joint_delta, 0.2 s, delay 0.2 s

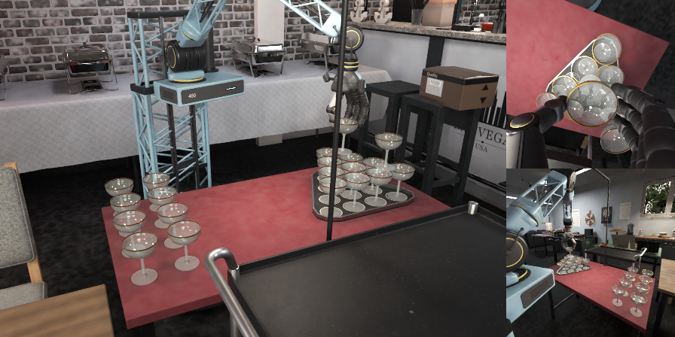R joints 10 44 35 89 -29 56 -53, 779 170 271, 0 0 -100, 4 100 0, 80, tips 0 -49 176, 30 44 178, 0 54 179, -30 46 178. Torso joints 551. Base. Camera 1633 -997 689, -70 61 -39, 66 75 -1

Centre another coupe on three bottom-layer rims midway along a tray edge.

R453550502415485537473485t500509499i500496500m500495500r500498500 B500500500
